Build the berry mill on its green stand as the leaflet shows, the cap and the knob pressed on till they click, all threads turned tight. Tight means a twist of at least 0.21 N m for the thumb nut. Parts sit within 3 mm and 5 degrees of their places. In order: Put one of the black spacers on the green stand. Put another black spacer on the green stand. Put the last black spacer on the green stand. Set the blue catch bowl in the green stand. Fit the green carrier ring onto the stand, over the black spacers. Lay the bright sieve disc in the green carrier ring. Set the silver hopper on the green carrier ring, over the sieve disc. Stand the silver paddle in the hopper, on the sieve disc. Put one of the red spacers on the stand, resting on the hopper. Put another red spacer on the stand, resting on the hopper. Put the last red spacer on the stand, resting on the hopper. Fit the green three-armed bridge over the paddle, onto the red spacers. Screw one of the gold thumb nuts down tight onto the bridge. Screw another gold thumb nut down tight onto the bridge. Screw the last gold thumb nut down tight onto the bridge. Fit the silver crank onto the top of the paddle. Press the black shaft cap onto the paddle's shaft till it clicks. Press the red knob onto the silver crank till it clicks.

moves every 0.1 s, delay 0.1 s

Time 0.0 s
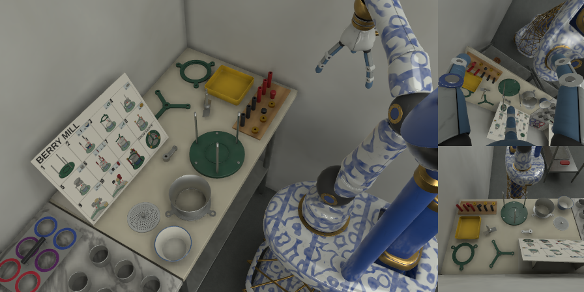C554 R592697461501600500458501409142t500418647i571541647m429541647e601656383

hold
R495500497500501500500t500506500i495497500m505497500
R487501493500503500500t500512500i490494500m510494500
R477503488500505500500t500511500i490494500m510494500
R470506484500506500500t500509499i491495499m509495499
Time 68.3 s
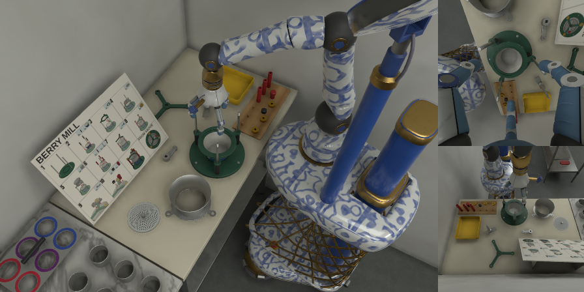C554 R492741452500600500460500592099t500438647i548528647m452528647e572656447

R468500479500494499500t500508500i490494500m510494500
R475510483500495500500t500508500i490494500m510494500
R487508491t500508500i490494500m510494500
R496503497500499501500t500508500i490494500m510494500
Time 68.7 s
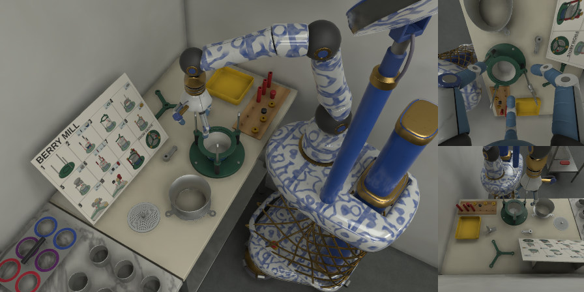C554 R483743446501600500455500589077t500447647i537522647m463522647e562659443

Rt500509500i490494500m510494500
Rt500512500i489494500m511494500
Rt500512500i489494500m511494500
Rt500512500i495497500m505497500 B499502500
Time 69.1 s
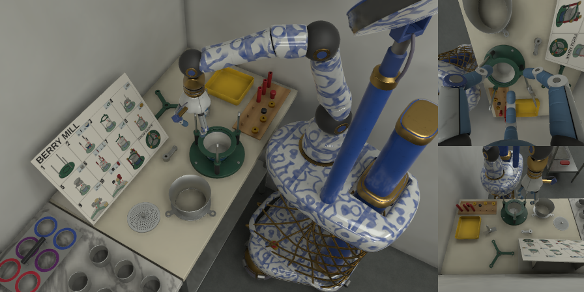C554 R483744446500600500455500589049t500461647i525515647m475515647e562659443

Rt500513500i495497500m505497500 B497509500
Rt500513500 B495517500
Rt500502499i494497498m506496498 B492525500
Rt500500499i499499500m501499500 B490530500
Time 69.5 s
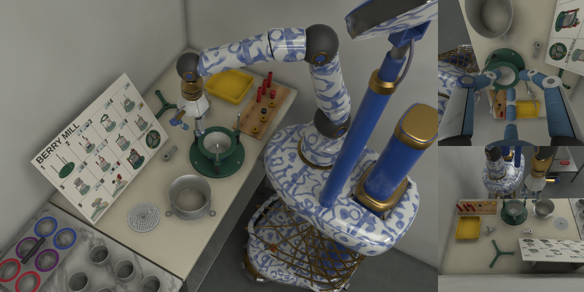C554 R479744438500600500455500589031t500473646i519511646m481511646e559659437

Rt500503499i498499499m502499499 B489534500
Rt500510498i493496497m507496497 B489536500
Rt500514496i486492493m514492493 B489537500
Rt500498501i503501501m497502501 B489534501
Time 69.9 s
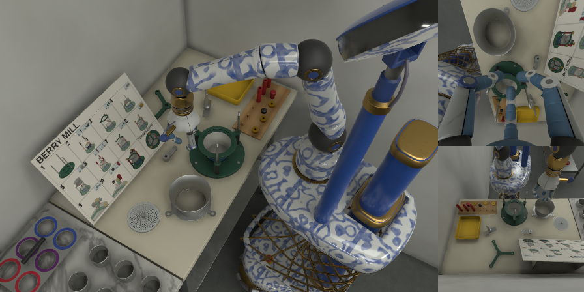C554 R473744424500600500455500589011t500484644i511506642m490506642e553659422

Rt500495502 B490529500
B493523500
Ri504503502 B495516500
hold
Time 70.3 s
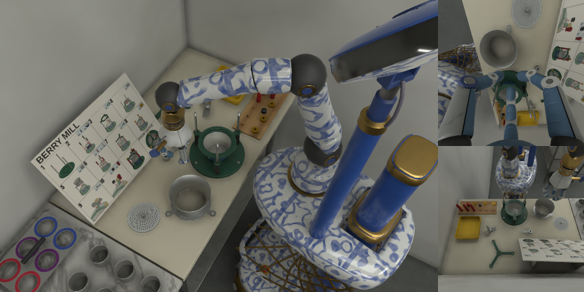C554 R469744415500600500455500589030t500477646i520511646m480512646e548659412

hold
hold
hold
hold
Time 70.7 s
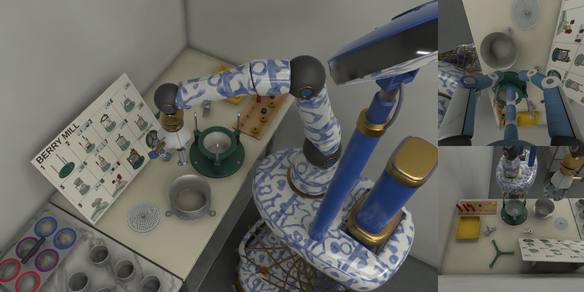C554 R469744415500600500455500589030t500477646i520512647m480512646e548659412

hold
hold
hold
R494495496
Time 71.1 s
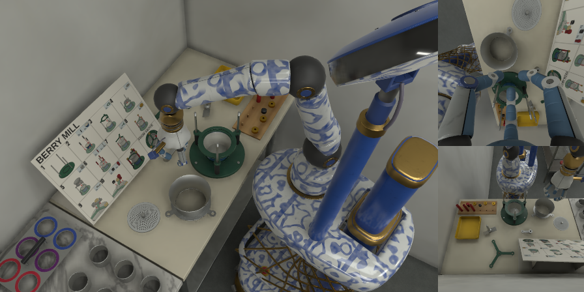C554 R469744415500600500455500589030t500477646i520512647m480512646e548659412

R487494491500499500500
R480507486
R475523483500499500500
R476537483500498500500
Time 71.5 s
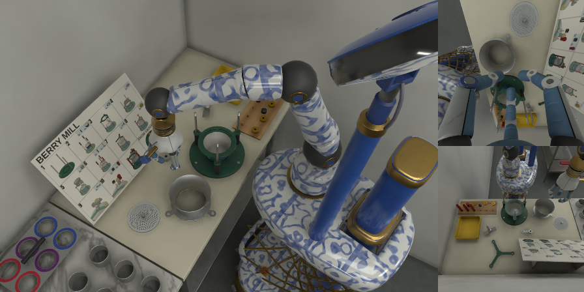C554 R460748409500600500453500588030t500477646i520512647m480512646e540663409

R479546485
R481550487
R481550488500499501500
R481550487
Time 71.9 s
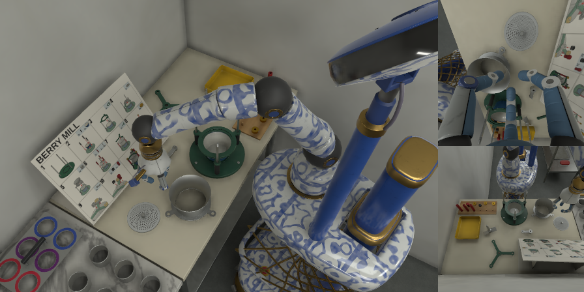C554 R452770404501600500452500588030t500477646i520512647m480512646e527671405

R480548487
R479544485500499501500
R477537484500498501500
R478526485
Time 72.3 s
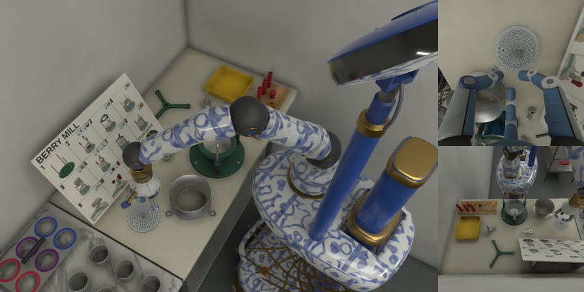C554 R444786398501600501450500587030t500477646i520512647m480512646e515684401

R482516488499499501500
R490507493
R497502498
hold
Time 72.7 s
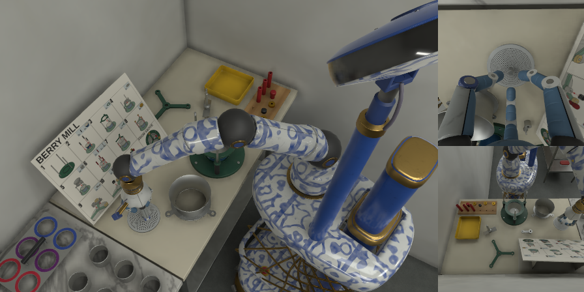C554 R439790395501600500450500586030t500477646i520512647m480512646e511689400

hold
R499508499500499501500
R499516499
R500519500
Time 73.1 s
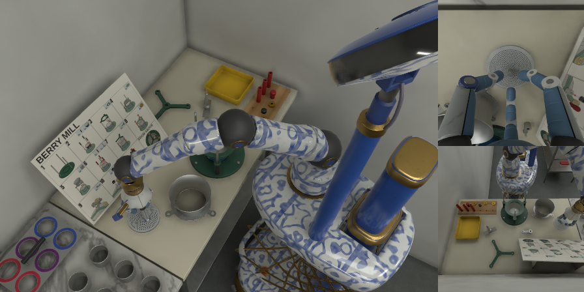C554 R438795394500600500449500586030t500477646i520512647m480512646e510691399

R500516500
R500510500
hold
hold
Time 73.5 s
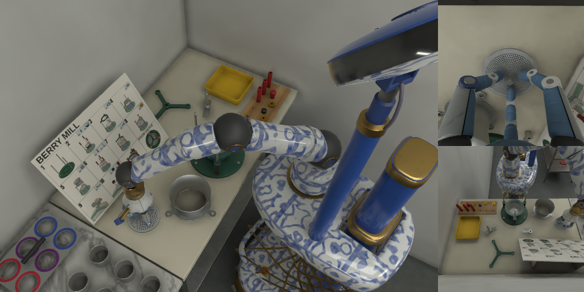C554 R438798395500600500449500586030t500477646i520512647m480512646e508693399

Rt500502501i497498500m502499501
Rt500504501i495497500m504498501
Rt500505500m504497500
Rt500506500i495497500m505497500
Rt500506500i495497500m505497500
